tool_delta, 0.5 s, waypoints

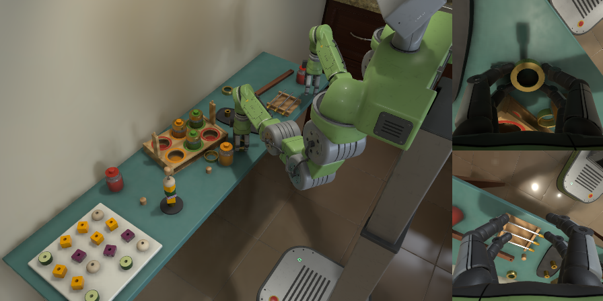R 399 992 1411, 1 100 0, -13 0 -99, 60, tips 18 -38 147, 18 38 147, -18 38 147, -18 -38 146. L 89 1115 1167, 0 100 0, 9 0 -100, 42, tips 19 29 146, 18 -29 146, -18 -26 145, -18 26 145. Base. Camera 1131, 2 70 71, 100 -3 0

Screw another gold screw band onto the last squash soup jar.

R500500500500500500501t500499500i500501500m500500500r500500500 L500505472500501489485t499466485i500547475m500543477r500455476 B500500500
